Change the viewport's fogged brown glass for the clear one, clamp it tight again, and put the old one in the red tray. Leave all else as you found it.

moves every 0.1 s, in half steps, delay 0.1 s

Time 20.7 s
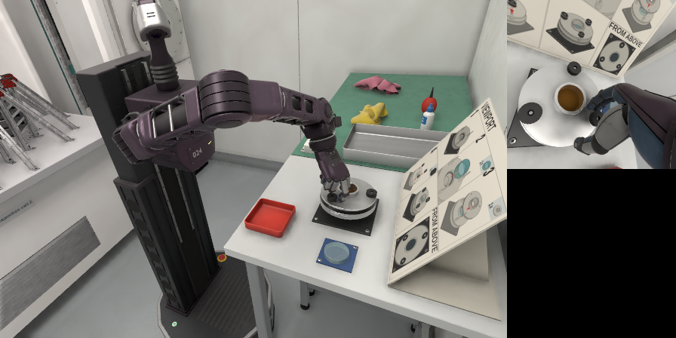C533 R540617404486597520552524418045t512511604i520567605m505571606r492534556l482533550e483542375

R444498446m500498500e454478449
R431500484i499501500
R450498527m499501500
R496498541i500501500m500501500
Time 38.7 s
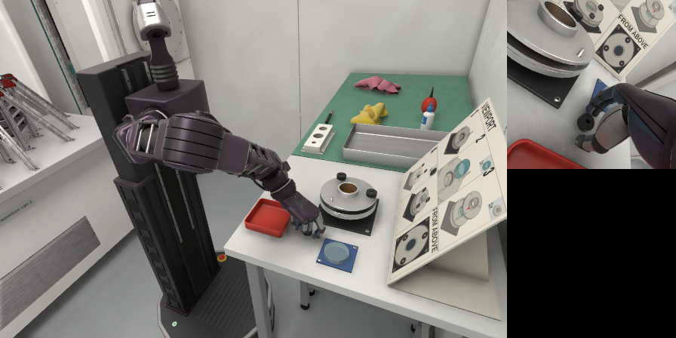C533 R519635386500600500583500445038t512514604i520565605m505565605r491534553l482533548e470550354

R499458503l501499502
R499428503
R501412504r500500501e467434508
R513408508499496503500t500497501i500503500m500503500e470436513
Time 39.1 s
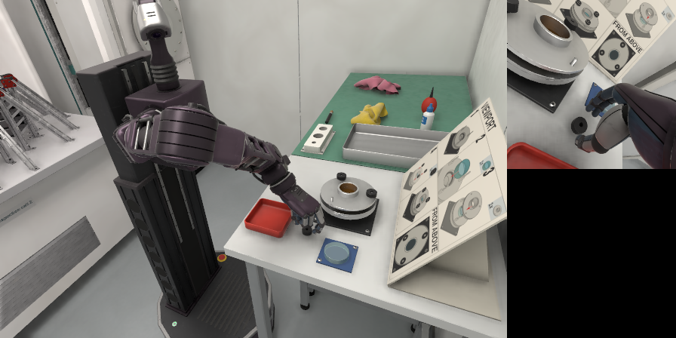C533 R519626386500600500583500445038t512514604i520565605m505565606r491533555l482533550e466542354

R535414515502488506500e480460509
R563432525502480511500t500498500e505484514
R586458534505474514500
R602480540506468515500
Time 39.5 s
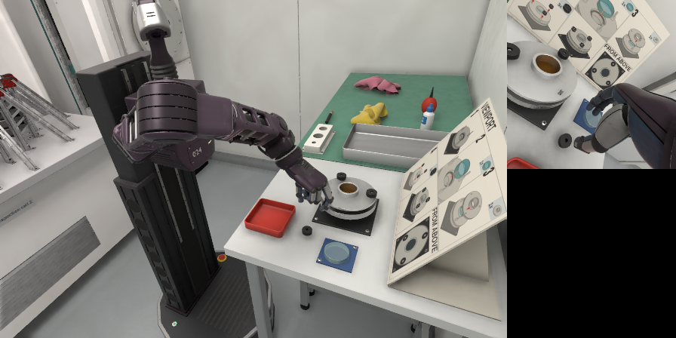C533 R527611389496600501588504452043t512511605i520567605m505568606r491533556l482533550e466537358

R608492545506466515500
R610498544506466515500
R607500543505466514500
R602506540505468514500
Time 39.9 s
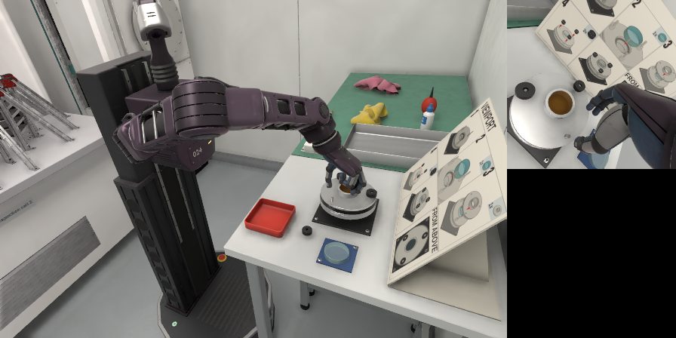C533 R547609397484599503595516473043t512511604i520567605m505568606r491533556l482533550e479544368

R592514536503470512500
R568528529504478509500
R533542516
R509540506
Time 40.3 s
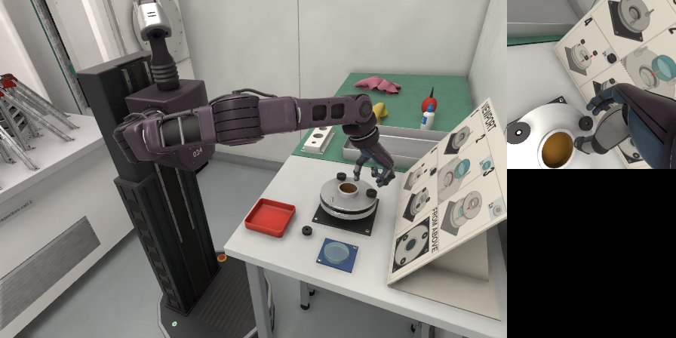C533 R563613403475597502596525490043t512511604i520567605m505568606r491533556l482533550e490555378

R498524501
R498508501
hold
hold
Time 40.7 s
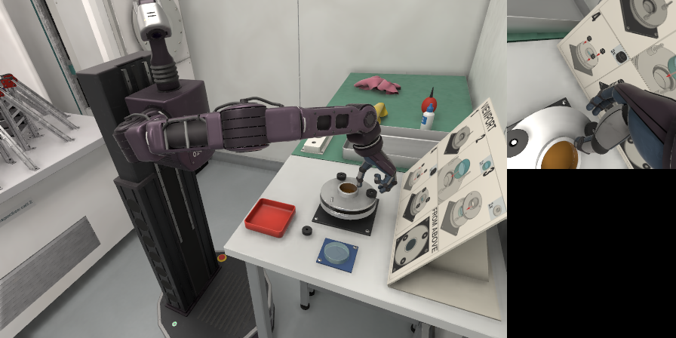C533 R563617403476597502597524491043t512511604i520567605m505568606r491533556l482533550e490557378

R493498461
R484496431
R463496435
R449498479
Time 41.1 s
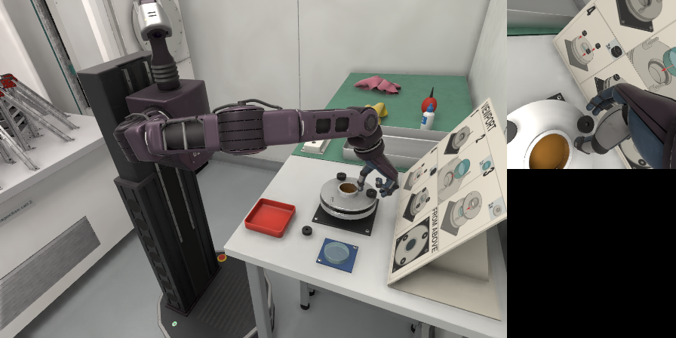C533 R561617395476597502597524490043t512511604i520567605m505568606r491533556l482533550e486556371

R467498522
R497498548
R507500563
R501500572
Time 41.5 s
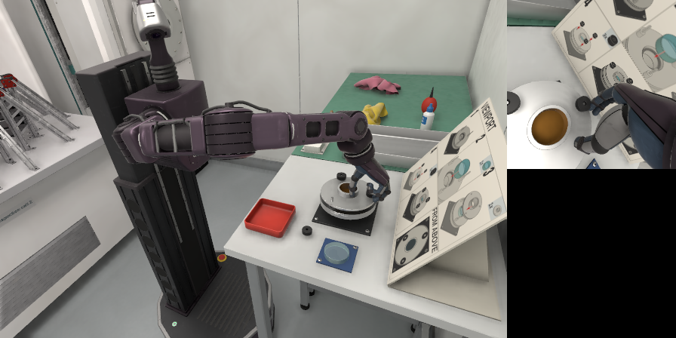C533 R557617396476597502597524489046t512511604i516573605m505568606r491533556l482533550e486554371

R514500549i503490500
R533500514i501493500m502491499
R531500460i500499500m501491499
R507502425m501497499e485508471
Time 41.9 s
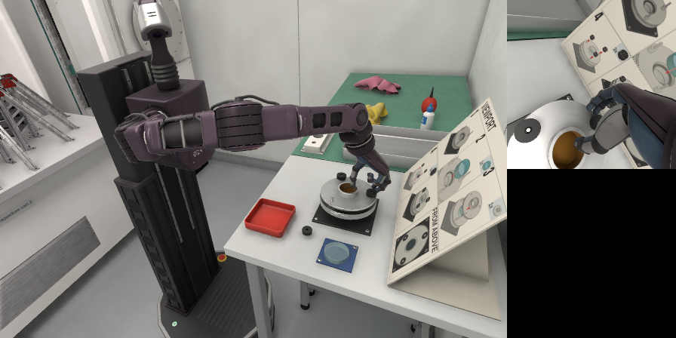C533 R561616403476597502597524490043t512511604i520566605m505568605r491533556l482533550e489557376

R470500438m500501500
R450498476
R467498522
R498498547
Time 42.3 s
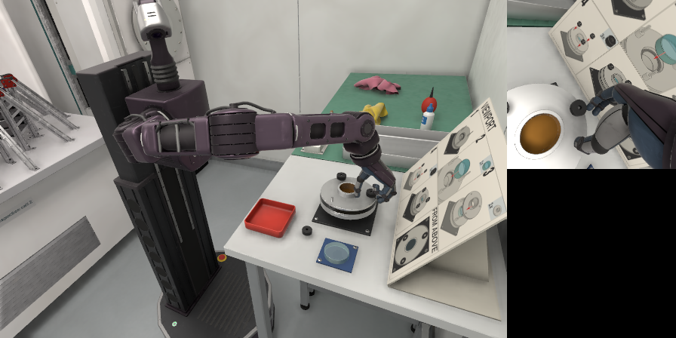C533 R556617394476597502597524491043t512511604i520567605m505568605r491533556l482533550e484554368

R507500563
R502500574
R514500553i505492500
R533500516i502492500m502492500
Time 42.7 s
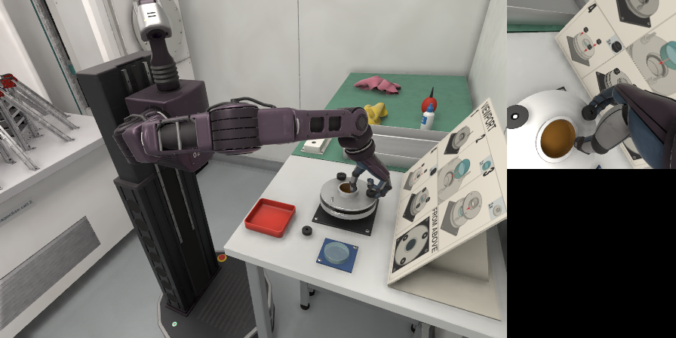C533 R558617404476597502597524490047t512511604i520569605m504574605r491533556l482533550e487553374

R531498460i500498500m501491499
R507500425i499500500m500497500
R472500437i499501500m501500500
R449498479m500501500
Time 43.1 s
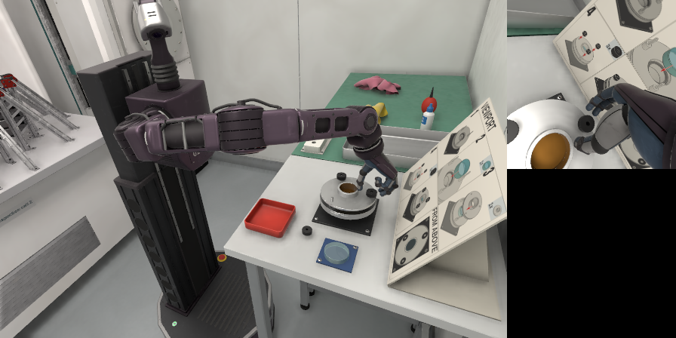C533 R561617395476597502596524490042t512511604i520567605m505566605r491533556l482533550e486556371

R467496522m500501500
R497498546
R507500563
R501500572i502498500e516488535
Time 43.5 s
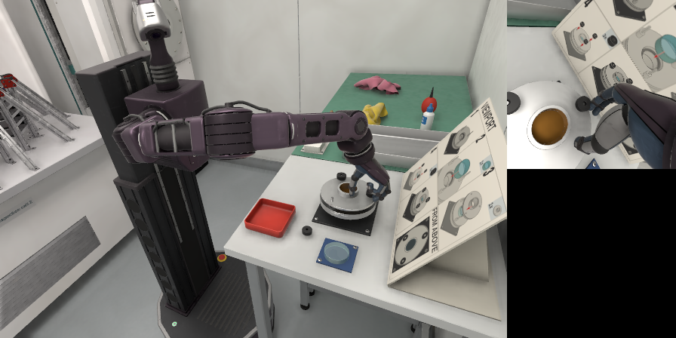C533 R557616396476597502597524489045t512511604i516571605m505567605r491533556l482533550e485554371

R514500553i503492500
R532500519i502492500
R531500460i501498500m501491499
R507502425i501500500m500497500
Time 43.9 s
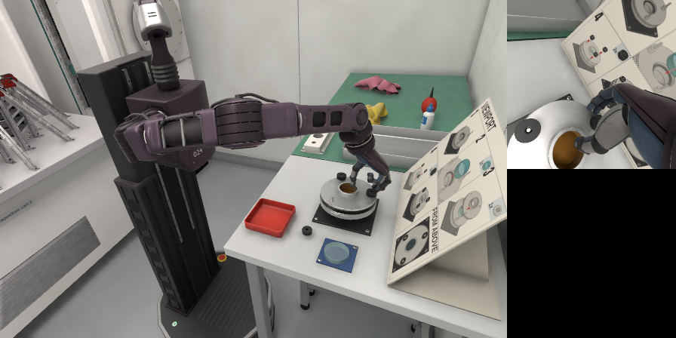C533 R561616404476597502597524490043t512511604i520567605m505568605r491533556l482533550e489556376

R471500435i500501500m500499500
R449498479m500501500
R467496522
R498498547m500501500
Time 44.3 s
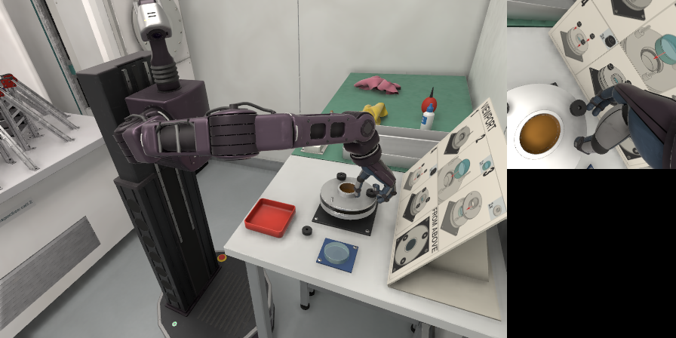C533 R556616394476597502597524491043t512511604i520568605m505567605r491533556l482533550e484554368

R507500563
R501500572i502498500
R513500551i503491501
R534500518i501492500m502492500
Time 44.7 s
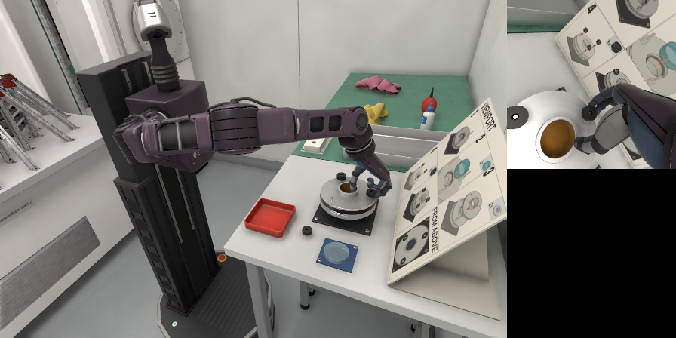C533 R558616403476597502597524490049t512511604i519570605m504576605r491533556l482533550e487553374

R531500460i501498500m501491499
R507502425i500501500m500497500
R469500436m500501500
R449498479m500501500
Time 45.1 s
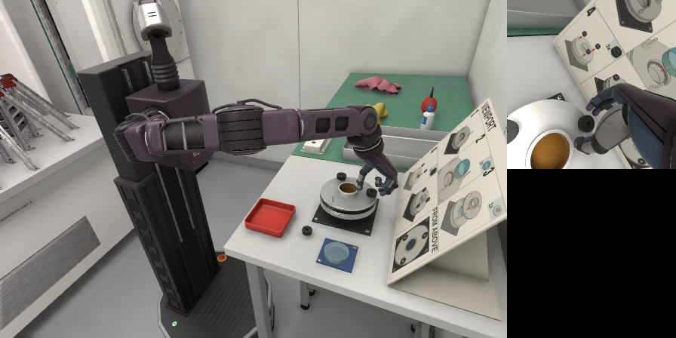C533 R561617395476597502596524490042t512511604i520567605m505566605r491533556l482533550e486556371

R467496522m500501500
R498498547e510488522
R507500563
R501500572i504497500
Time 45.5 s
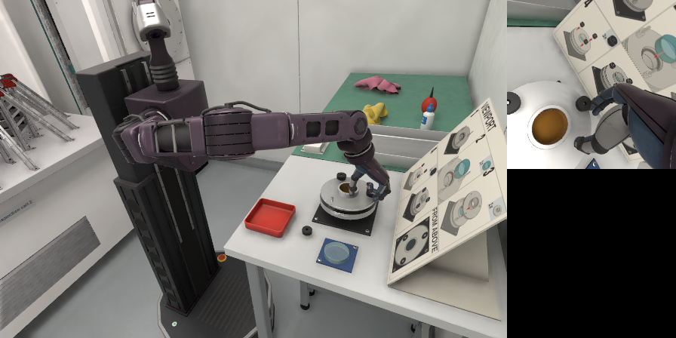C533 R557616396476597502597524489045t512511604i516572605m505568605r491533556l482533550e485553371

R514500553i504491500
R533500516i502491500m502492500
R531498460i500498500m501491499
R507502425i500501500m500497500
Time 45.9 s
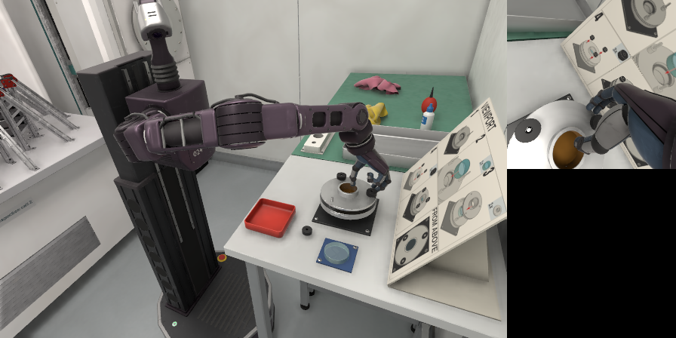C533 R561616403476597501597524490043t512511604i521566605m505568605r491533556l482533550e489556376

R472500437i499502500m501500500
R451498478m500501500
R467496522m500501500
R497498548
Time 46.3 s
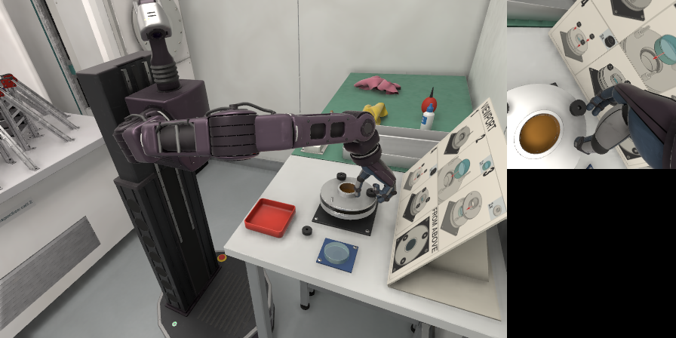C533 R556616394476597502597524491043t512511604i520568605m506567605r491533556l482533550e484554368

R507502563
R501500572
R513500551i504491500
R533500516i502491500
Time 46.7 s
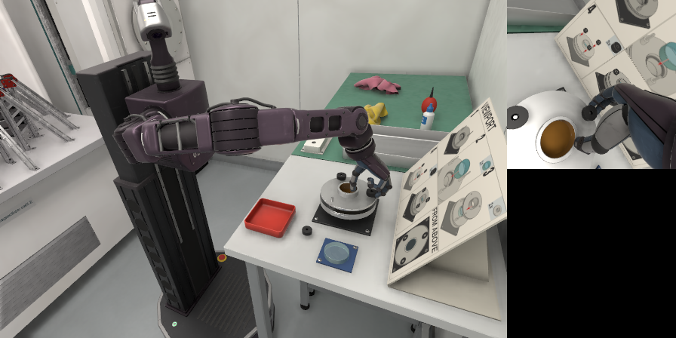C533 R558616403476597502597524490049t512511604i520570605m504577605r491533556l482533550e487553374

R531500460i500498500m501491499
R507502425i500501500m500497500
R470500438i499502500m500499500e469488451
R451498478m500501500
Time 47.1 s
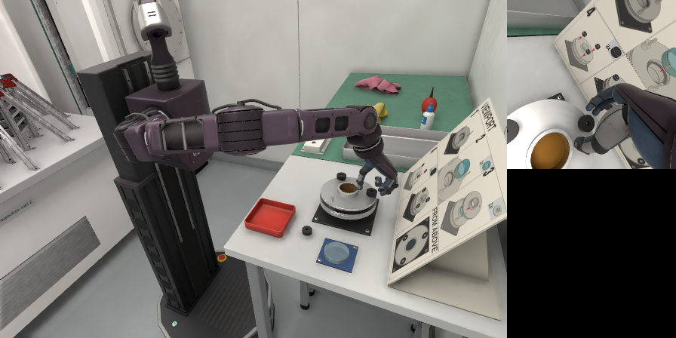C533 R561617395476597502597524490042t512511604i520567605m505567605r491533556l482533550e486556371

R468496524m500501500
R498498547
R507500563
R501500572i503498500
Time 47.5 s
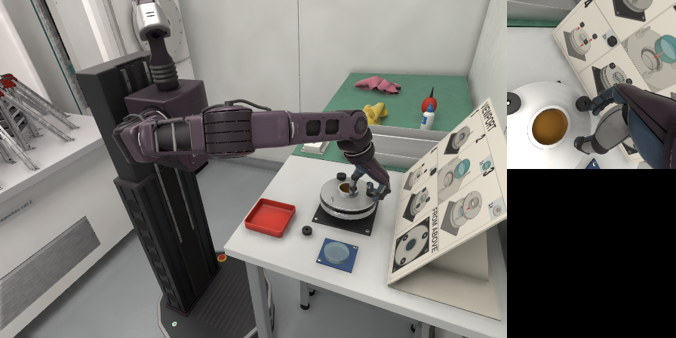C533 R557616396476597502597524489045t512511604i516571605m505568605r491533556l482533550e485553371

R514500553i503492501
R533500524i502491500
R536500500i501498500m501491499
Rm500497500
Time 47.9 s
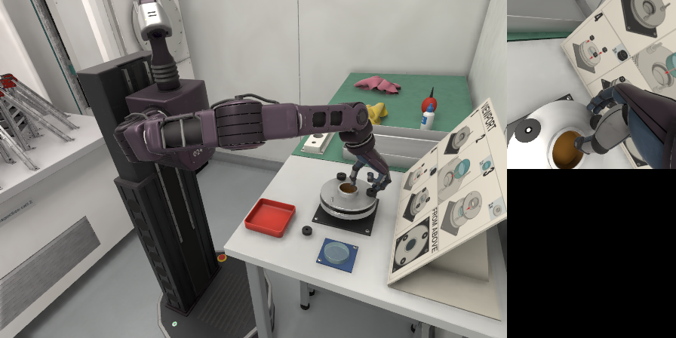C533 R561616404476597502597524490043t512511604i520566605m505569605r491533556l482533550e489556377

Ri500502500m500499500
R499498503m500501500
Rm500501500
hold
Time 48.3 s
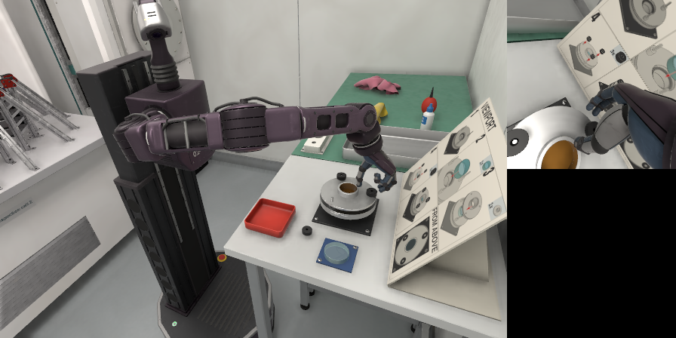C533 R563616403476597502597524491043t512511604i520567605m505567605r491533556l482533550e490556378

R497500481
R491498443
R476498432
R455498458
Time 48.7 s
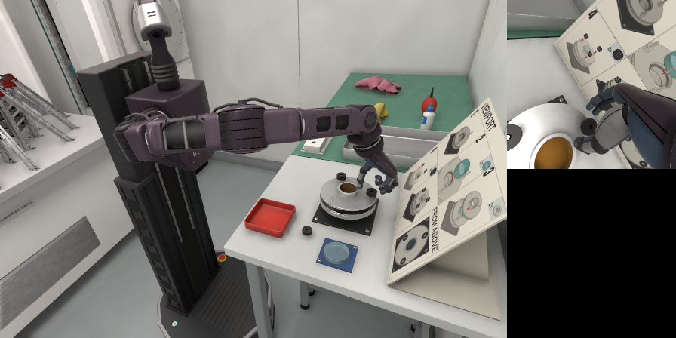C533 R562616397476597502597524490043t512511604i520568605m505567605r491533556l482533550e487556372

R456498503
R483498536
R504498555
R501500569e518492534
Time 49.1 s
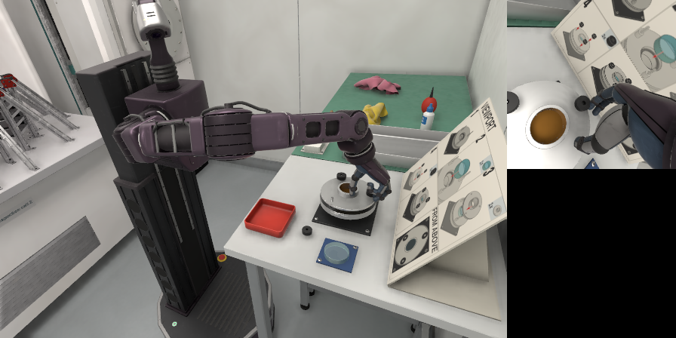C533 R557616396476597502597524489046t512511604i517573605m505567605r491533556l482533550e485554370

R505500564i503493500e518496534
R525500536i502490500e523512538
R535500488i500496500m502490500
R522500437i500500501m501494500
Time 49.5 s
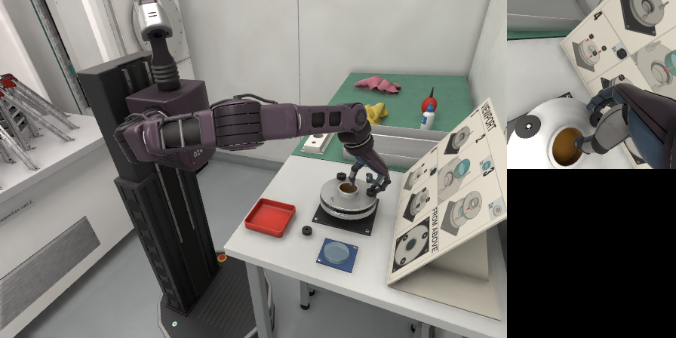C533 R560616404476597501597524490044t512511604i520566605m505569605r491533556l482533550e489555376

R489502427i499501500m500499500
R455500455i500501500
R453498503
R483496536
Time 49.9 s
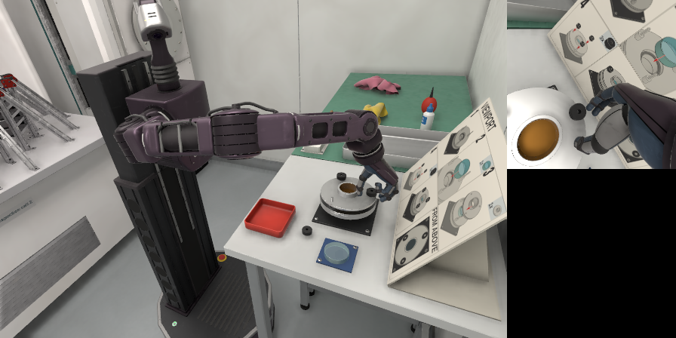C533 R557616393476597502597524491043t512511604i520567605m505567605r491533556l482533550e484554368

R505498554
R502500571
R504500567i503495500
R525500541i502490500
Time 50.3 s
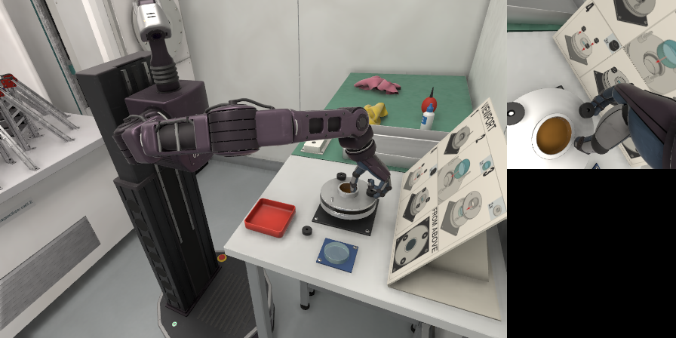C533 R558616401477597502597523489050t512511604i520574605m503575605r491533556l482533550e487553373

R535500488m502490499
R522500437i500499500
R488500426i500501500m500499500
R456500457
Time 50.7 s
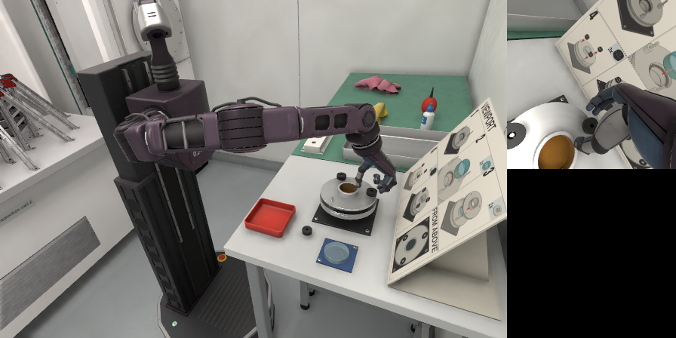C533 R562616397476597502596524490042t512511604i520566605m505567605r491533556l482533550e487557372

R456496503
R484498537e500484507
R505498554
R502500571
